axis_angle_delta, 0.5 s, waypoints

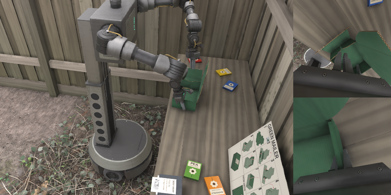R 508 -108 820, 35 -4 -93, -10 -99 0, 9. L 528 157 965, 12 -17 -98, 56 -80 21, 7. Base. Camera 503 -1369 1948, -15 75 -65, 98 20 1

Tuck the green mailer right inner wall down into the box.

right position: 0.2 -0.1 -0.2; rotation: -0.25 -0.97 0.01 1.1; gripper: 0.0
left position: 1.3 7.2 -1.0; rotation: -0.12 -0.33 -0.94 37.5; gripper: 0.0
base: 0.0 0.0 0.0
